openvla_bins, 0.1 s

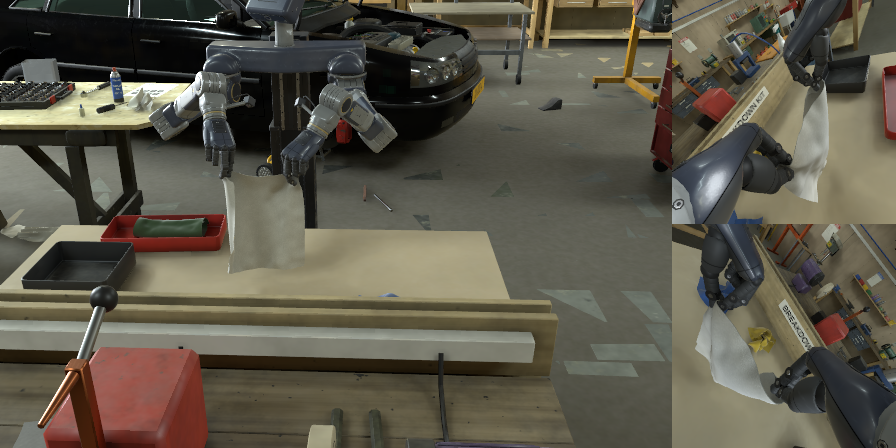R -293 -134 1731, -10 92 39, 39 39 -83, 0, tips 16 48 123, 26 47 125, 6 52 127, -10 43 56, -22 42 51. L -115 -117 1739, -12 85 51, 70 -30 65, 0, tips 15 -40 125, 24 -48 125, 6 -47 125, -10 -43 56, -22 -42 51. Base. Camera 1744, -1 -90 -43

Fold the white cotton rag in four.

129 131 126 130 138 127 0 128 128 128 128 128 128 128 128 128 128 128 128 128 128 128 130 128 123 123 133 124 0 128 128 128 128 128 128 128 128 128 128 128 128 128 128 128 128 128 128
